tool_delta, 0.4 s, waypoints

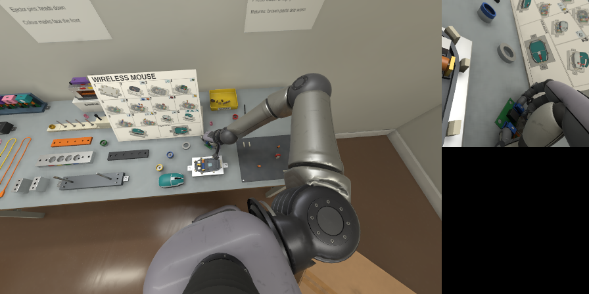R -56 688 351, 0 100 0, -80 -1 59, 25, tips 13 14 91, 13 65 91, 6 37 62, -8 34 55. Base. Head -20 64. Camera 682, 0 90 44, 100 0 0

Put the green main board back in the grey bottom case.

R500500498501500501485t500503499i500496499m500500499r500500498 B500500500 E502498
